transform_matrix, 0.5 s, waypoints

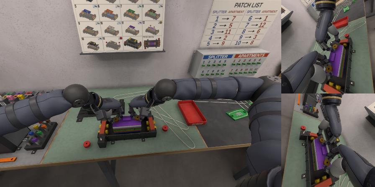R 459 -138 99, 0 0 -100, 81 59 0, 16, tips 16 32 124, 24 64 126, 6 63 125, -10 41 60, -21 40 55. L 486 -39 98, 0 0 -100, -44 90 0, 16, tips 16 -32 123, 24 -63 125, 6 -64 125, -10 -40 60, -21 -40 55. Base. Head -20 39. Camera 130 -30 519, 73 -27 -62, -35 -94 0
right matrix: -0.589 0.808 0.001 0.459 0.808 0.589 -0.005 -0.138 -0.005 -0.002 -1.000 0.099; gripper: 0.016; thumb: 0.016 0.032 0.124; index: 0.024 0.064 0.126; middle: 0.006 0.063 0.125; ring: -0.010 0.041 0.060; little: -0.021 0.040 0.055
left matrix: -0.897 -0.441 0.000 0.486 -0.441 0.897 0.002 -0.039 -0.001 0.002 -1.000 0.098; gripper: 0.016; thumb: 0.016 -0.032 0.123; index: 0.024 -0.063 0.125; middle: 0.006 -0.064 0.125; ring: -0.010 -0.040 0.060; little: -0.021 -0.040 0.055
base: 0.000 0.000 0.000
head: -0.357 0.675

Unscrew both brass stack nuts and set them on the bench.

right matrix: -0.995 0.104 -0.001 0.461 0.104 0.995 -0.004 -0.139 0.001 -0.004 -1.000 0.099; gripper: 0.002; thumb: 0.015 0.047 0.119; index: 0.022 0.053 0.122; middle: 0.006 0.057 0.122; ring: -0.010 0.042 0.057; little: -0.021 0.040 0.052
left matrix: -0.273 -0.962 -0.001 0.486 -0.962 0.273 -0.001 -0.041 0.001 0.001 -1.000 0.098; gripper: 0.001; thumb: 0.017 -0.047 0.118; index: 0.022 -0.056 0.123; middle: 0.006 -0.056 0.121; ring: -0.010 -0.042 0.057; little: -0.021 -0.041 0.051
